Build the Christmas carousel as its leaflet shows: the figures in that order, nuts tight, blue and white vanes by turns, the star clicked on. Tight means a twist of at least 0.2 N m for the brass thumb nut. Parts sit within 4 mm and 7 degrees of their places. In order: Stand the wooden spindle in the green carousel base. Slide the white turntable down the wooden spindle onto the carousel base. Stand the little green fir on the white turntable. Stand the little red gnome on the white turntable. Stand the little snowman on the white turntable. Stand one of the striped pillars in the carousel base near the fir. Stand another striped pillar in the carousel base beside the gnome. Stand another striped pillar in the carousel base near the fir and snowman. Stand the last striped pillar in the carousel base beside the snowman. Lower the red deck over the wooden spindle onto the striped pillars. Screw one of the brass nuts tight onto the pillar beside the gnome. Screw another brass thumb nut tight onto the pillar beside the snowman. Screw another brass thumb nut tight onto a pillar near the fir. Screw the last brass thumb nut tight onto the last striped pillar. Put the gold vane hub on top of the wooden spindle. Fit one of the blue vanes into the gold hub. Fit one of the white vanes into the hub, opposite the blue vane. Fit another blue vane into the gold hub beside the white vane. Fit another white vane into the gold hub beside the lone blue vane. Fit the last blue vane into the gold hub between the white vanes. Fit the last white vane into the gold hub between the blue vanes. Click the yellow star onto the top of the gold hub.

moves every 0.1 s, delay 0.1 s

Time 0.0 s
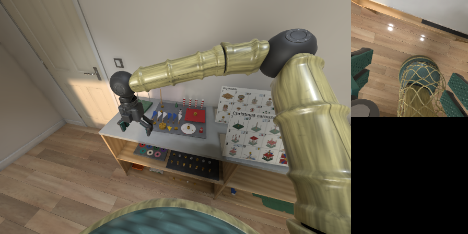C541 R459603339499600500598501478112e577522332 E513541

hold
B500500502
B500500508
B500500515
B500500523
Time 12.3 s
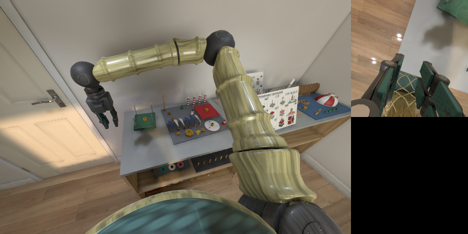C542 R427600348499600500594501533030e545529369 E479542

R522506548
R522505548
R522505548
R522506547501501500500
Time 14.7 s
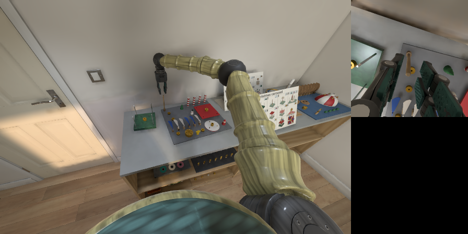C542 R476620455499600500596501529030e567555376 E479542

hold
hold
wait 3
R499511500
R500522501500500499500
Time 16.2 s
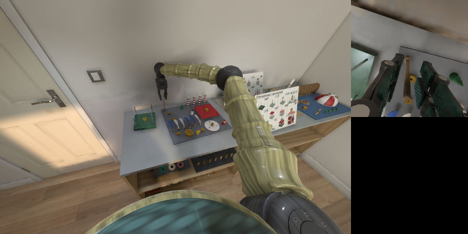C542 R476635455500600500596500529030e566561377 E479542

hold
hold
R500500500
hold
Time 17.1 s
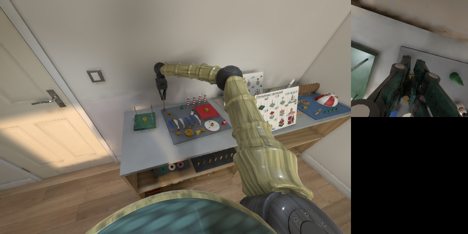C542 R476635455500600500596500529009e566561377 E479542

R499491500
R499478499
R499465499
R498456498
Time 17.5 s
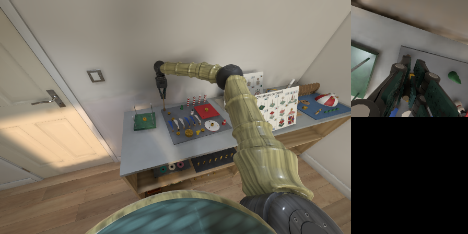C542 R476631455500600500596500529009e566559376 E479542

R494452495
R490450491500501500500
R483454484500502500500
R474460477500502500500e489483497
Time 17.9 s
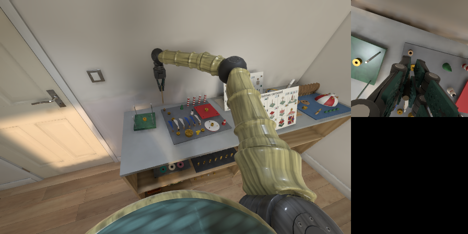C542 R474610453500600500596500528009e566550375 E479542

R466472471499502499500
R462485467499503499500
R460495465500504500500
R460502464500503500500
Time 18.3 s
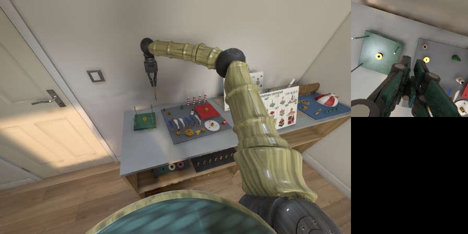C542 R461597441501600500597500525009e560543373 E479542

R463510466500503500500
R466520470500503500500
R474529477
R482536484499501501500
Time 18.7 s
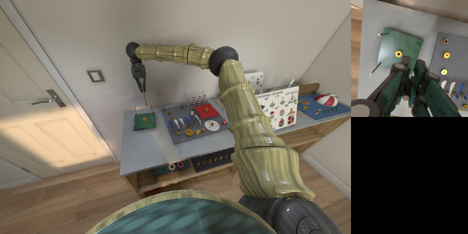C542 R445602426501600500598499520009e552542374 E479542

R490538491
R497536496
R499529499
R500519500
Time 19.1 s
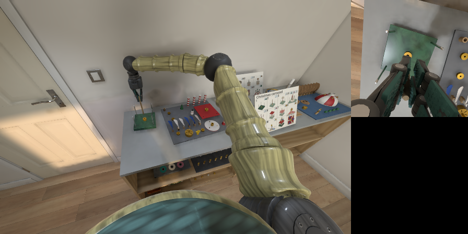C542 R439618422500600500598500519009e549549375 E479542

R500510499
R500504499
hold
R500499500
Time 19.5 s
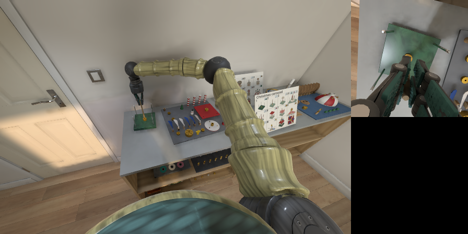C542 R439624422500600499598500519009e549552376 E479542

hold
hold
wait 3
R501502498
R502505497
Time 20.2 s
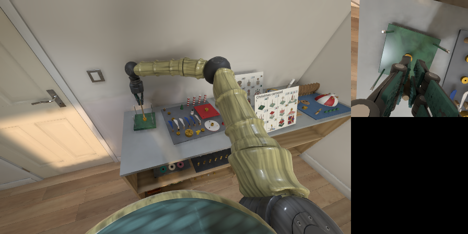C542 R439624422500600500598500519009e549552376 E479542

R502505497
R501504498500500501500
R500504499
R500505499
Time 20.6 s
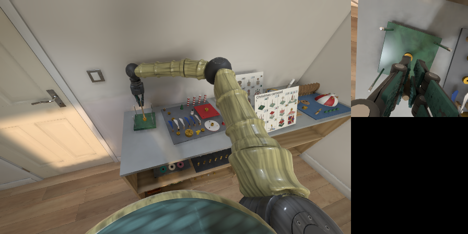C542 R440626421499600500598501519009e551552376 E479542

R500505499
R500504500
hold
hold
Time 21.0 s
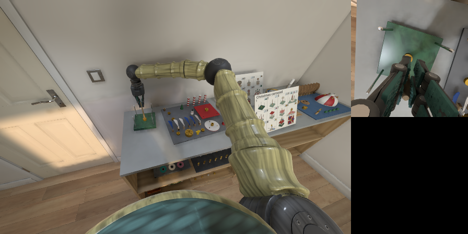C542 R440628421499600499598501519009e551553376 E479542

hold
R500504499
R500507499
R500507500
R499505500
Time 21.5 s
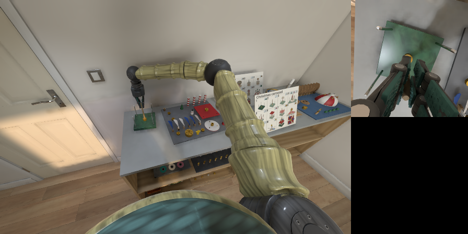C542 R440630420499600499598501519009e551554376 E479542

R499503499
hold
hold
hold
R500501500500500500515
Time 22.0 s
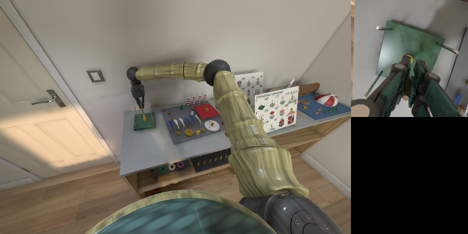C542 R440630420499600499598501519009e550555376 E479542

hold
hold
hold
hold
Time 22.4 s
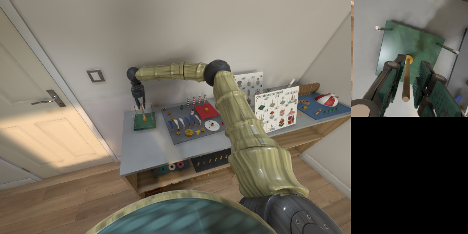C542 R440631420499600499598501519024e550555376 E479542

R500498500
R500491500
R500479500
R500469499
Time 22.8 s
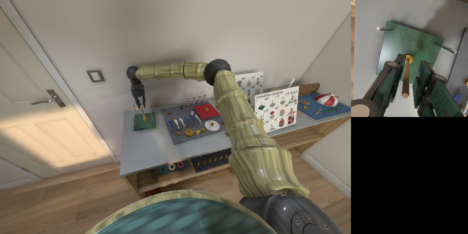C542 R440628420499600499598501519024e551554376 E479542

R500465499
R508471499501500500500
R523483496503500500500
R538495494505499501514
